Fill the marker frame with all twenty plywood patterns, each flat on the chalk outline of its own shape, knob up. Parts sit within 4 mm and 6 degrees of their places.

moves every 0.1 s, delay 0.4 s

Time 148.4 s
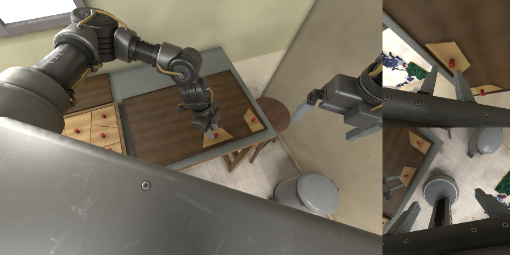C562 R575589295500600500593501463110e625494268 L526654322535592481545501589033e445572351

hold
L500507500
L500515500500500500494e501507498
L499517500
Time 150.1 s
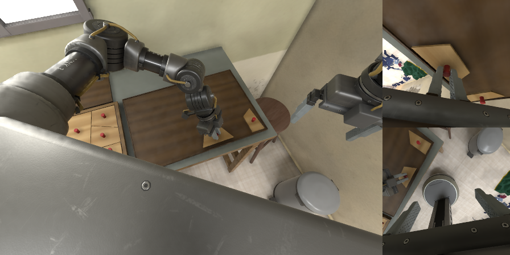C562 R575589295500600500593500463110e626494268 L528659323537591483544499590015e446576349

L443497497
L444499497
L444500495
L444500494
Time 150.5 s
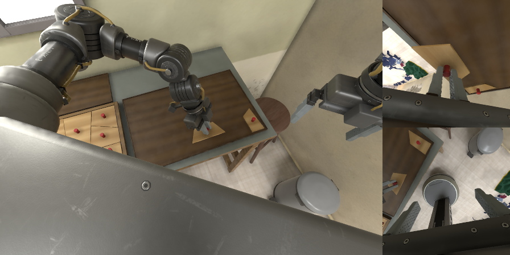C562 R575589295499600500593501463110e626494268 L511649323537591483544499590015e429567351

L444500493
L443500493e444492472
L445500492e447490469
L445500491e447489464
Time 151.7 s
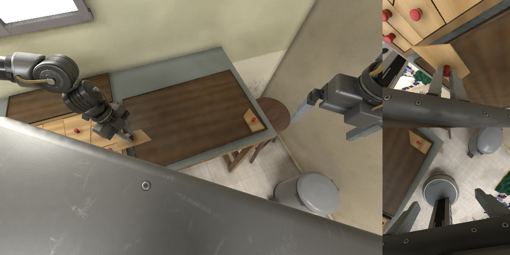C562 R575589295499600500593501463110e626494268 L441648313537591483545499589015e362558311

L446500483
L446500482
L447500481e492488456
L447500480e495490459
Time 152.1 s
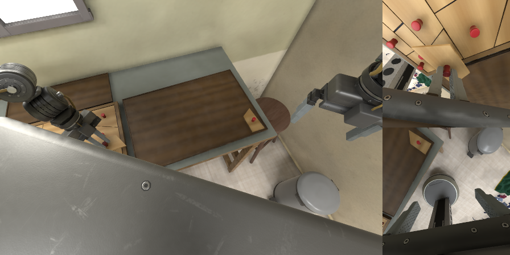C562 R575589295499600500593501463110e626494268 L421648308537591483545499589015e353553294

L448500480500501501500e497490465
L448500479e498489469
L448500478e500489474
L450502478e500491478
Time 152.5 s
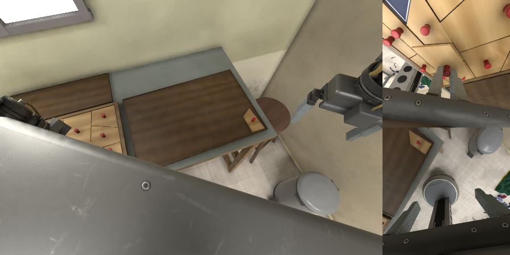C562 R575589295499600500593501463110e626494268 L395648299537591483545499589015e346546269

L454509478
L461517481
L476521489
L491520496
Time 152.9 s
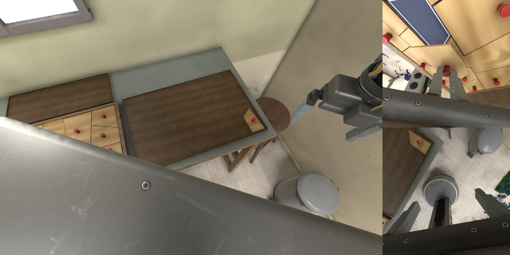C562 R575589295500600500593501463110e626494268 L376648291536591482546499589015e346543259

L498513499
hold
hold
hold
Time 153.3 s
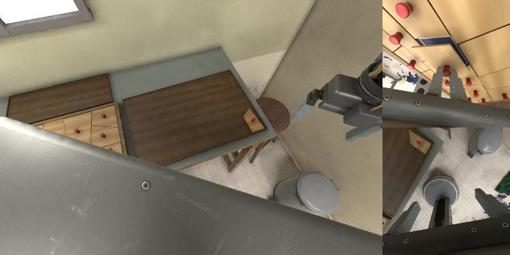C562 R575589295500600500593501463110e626494268 L363655285536591482546499589015e346542258

L501501501
L501503501
L501505501
L500506500
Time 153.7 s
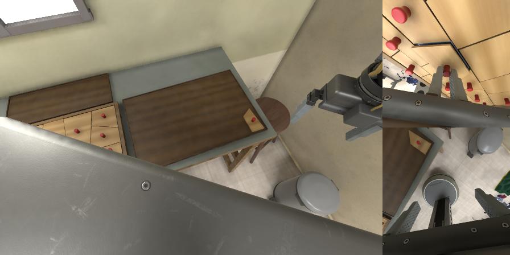C562 R575589295500600500593501463110e626494268 L362657285536592482546500589015e346543260

L500505500
L500503500500500500511
hold
hold
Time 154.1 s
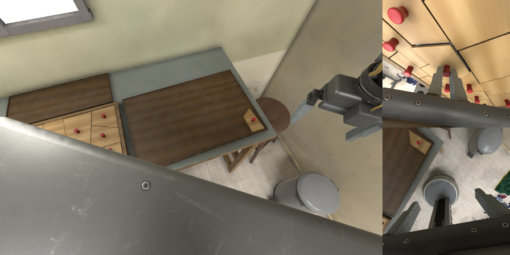C562 R575589295500600500593500463110e626494268 L363659285536592482546500589015e346544261

hold
hold
hold
L501489500
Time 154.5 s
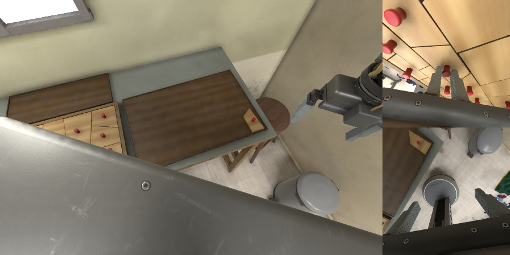C562 R575589295500600500593500463110e626494268 L363660285536592482546500589026e346545262

L505479502500499500500
L520476509500498501500
L537481517500497501507e500501494
L548489523501496501500
L551496525501496501500
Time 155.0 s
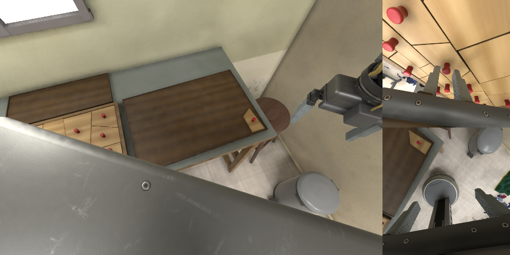C562 R575589295500600500593500463110e626494268 L363657285536592482545500589026e346544261

L552500524500496501500
L552501523500496501500
L553500522501496501500
L553499522501496501500
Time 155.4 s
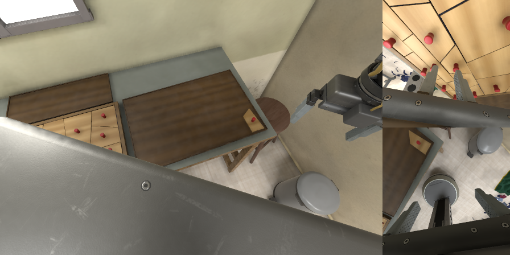C562 R575589295500600500593501463110e626494268 L378651292535592485541500591033e346543258

L553499522501496501500
L554500521501496501500
L554500520501496501500
L554500519500496501500
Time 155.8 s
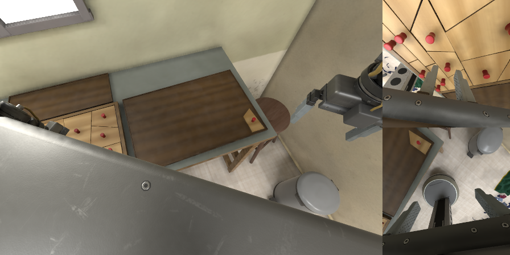C562 R575589295500600500593500463110e626494268 L400651302534593487536500593033e347547271

L553500519500496501500
L554500518500496501500e534512559
L554500518501496501500e541509559
L555500518501496502500
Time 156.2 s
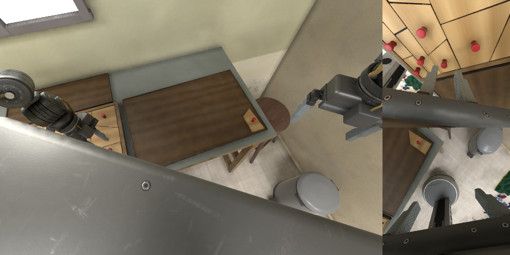C562 R575589295500600500593500463110e626494268 L423651310533594490530500595033e352553291

L553500516500496502500
L555499516500496501500
L555500515501496501500
L555500515501495501500
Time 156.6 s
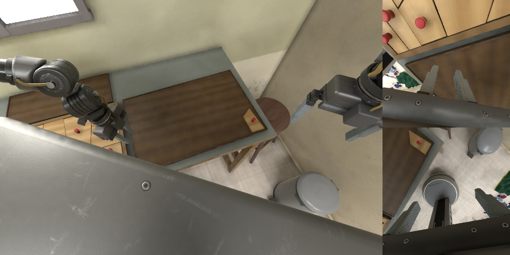C562 R575589295500600500593500463110e626494268 L445651318531595492525500597033e366558316

L555500514500496501500e561501533
L555499514500496501500
L555499513501496502500
L555500512501496502500
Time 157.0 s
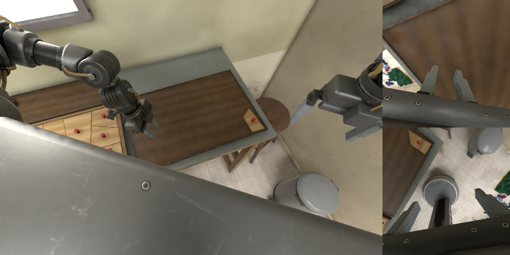C562 R575589295500600500593500463110e626494268 L471652325529595495518500598033e395563340

L555500512500496501500
L554500512500496501500e558498508
L555500511500496501500
L555499510501496501500
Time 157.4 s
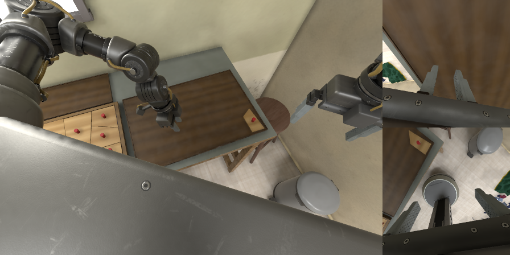C562 R575589295500600500593500463110e626494268 L495652331527596497512500599033e421563350

L556499509501496502500
L555500509501496502500
L556500509500496501500
L555500508500496501500e556498486
